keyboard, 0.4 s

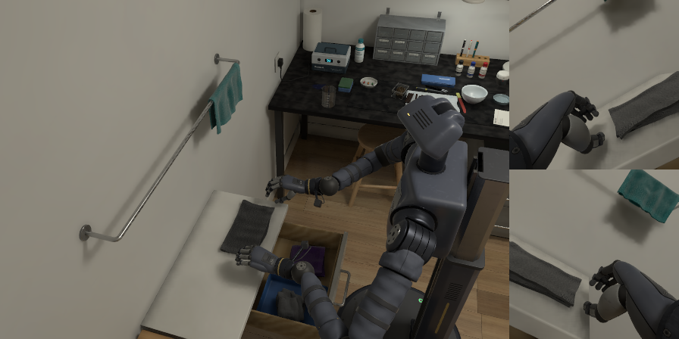R -1 1282 1232, -70 72 4, -69 -68 23, 32, tips 15 24 124, 21 70 126, 4 70 125, -13 71 122, -27 73 110. L -98 1280 945, -59 72 38, 69 69 -24, 32, tips 15 -23 124, 21 -70 125, 4 -70 125, -13 -71 122, -28 -73 109. Base. Camera 1458, -4 68 74, 100 6 0

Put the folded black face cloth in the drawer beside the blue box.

R> d7 r22 w8 k2 l5 z4 thumb 0 -2 0 index 0 1 0 middle 0 1 0 ring 0 1 0 little 0 1 0 L> d2 r22 s11 k2 l5 z4 thumb 0 1 0 index 0 -1 0 middle 0 -1 0 ring 0 -2 0 little 0 -2 0
